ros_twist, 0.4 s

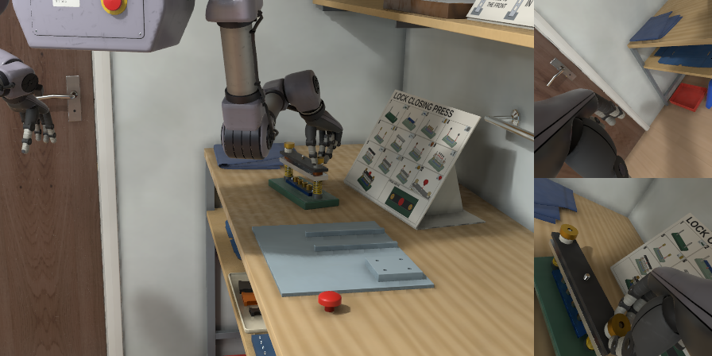R 541 -320 125, -1 -1 -100, 91 -40 -1, 22, tips 14 28 124, 22 66 126, 5 64 126, -12 41 58, -27 39 53. L 320 340 175, 0 0 -100, -100 0 0, 96, tips 15 12 123, 26 -105 124, 5 -106 125, -16 -106 122, -40 -102 103. Base. Camera -1298 -578 589, 94 20 -27, 21 -98 1

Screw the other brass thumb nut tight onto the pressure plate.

right_twist: {linear: {x: 0.002, y: -0.001, z: 0.001}, angular: {x: -0.01, y: -0.02, z: -2.05}}
right_gripper: {position: 0.007}
right_thumb: {thumb_x: 0.000, thumb_y: 0.000, thumb_z: 0.000}
right_index: {index_x: 0.000, index_y: 0.000, index_z: 0.000}
right_middle: {middle_x: 0.000, middle_y: 0.000, middle_z: 0.000}
right_ring: {ring_x: 0.000, ring_y: 0.002, ring_z: -0.004}
right_little: {little_x: -0.001, little_y: 0.002, little_z: -0.003}
left_twist: {linear: {x: 0.000, y: 0.000, z: 0.000}, angular: {x: 0.00, y: 0.00, z: 0.00}}
left_gripper: {position: 0.096}
left_thumb: {thumb_x: 0.000, thumb_y: 0.000, thumb_z: 0.000}
left_index: {index_x: 0.000, index_y: 0.000, index_z: 0.000}
left_middle: {middle_x: 0.000, middle_y: 0.000, middle_z: 0.000}
left_ring: {ring_x: 0.000, ring_y: 0.000, ring_z: 0.000}
left_little: {little_x: 0.000, little_y: 0.000, little_z: 0.000}
cmd_vel: {linear: {x: 0.000, y: 0.000}, angular: {z: 0.000}}
